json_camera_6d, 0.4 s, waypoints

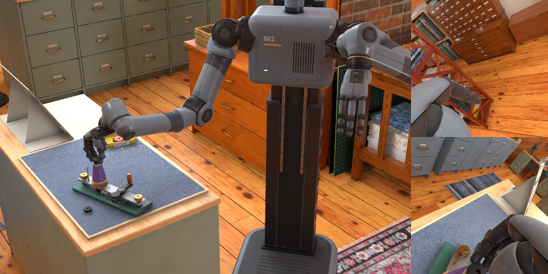R -368 71 1953, 2 90 44, -75 -28 61, 19, tips 16 29 123, 25 64 125, 6 64 124, -14 42 56. L 373 -43 1521, 4 89 45, 28 -44 85, 96, tips 17 13 122, 29 -106 123, 6 -107 125, -18 -107 121. Base. Camera 1094, -3 -89 -45
{"right": {"position": [-0.368, 0.071, 1.953], "rotation": [-0.666, 0.342, -0.663, -0.746, -0.277, 0.606], "gripper": 0.019, "thumb": [0.016, 0.029, 0.123], "index": [0.025, 0.064, 0.125], "middle": [0.006, 0.064, 0.124], "ring": [-0.014, 0.042, 0.056]}, "left": {"position": [0.373, -0.043, 1.521], "rotation": [-0.959, -0.093, 0.266, 0.280, -0.444, 0.851], "gripper": 0.096, "thumb": [0.017, 0.013, 0.122], "index": [0.029, -0.106, 0.123], "middle": [0.006, -0.107, 0.125], "ring": [-0.018, -0.107, 0.121]}, "base": [0.000, 0.000, 0.000]}

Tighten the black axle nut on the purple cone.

{"right": {"position": [-0.368, 0.072, 1.955], "rotation": [-0.885, 0.235, -0.401, -0.464, -0.394, 0.793], "gripper": 0.004, "thumb": [0.017, 0.034, 0.122], "index": [0.025, 0.063, 0.124], "middle": [0.006, 0.063, 0.124], "ring": [-0.013, 0.042, 0.056]}, "left": {"position": [0.372, -0.043, 1.522], "rotation": [-0.959, -0.093, 0.267, 0.280, -0.445, 0.851], "gripper": 0.096, "thumb": [0.017, 0.013, 0.122], "index": [0.029, -0.106, 0.123], "middle": [0.006, -0.107, 0.125], "ring": [-0.018, -0.107, 0.121]}, "base": [0.000, 0.000, 0.000]}
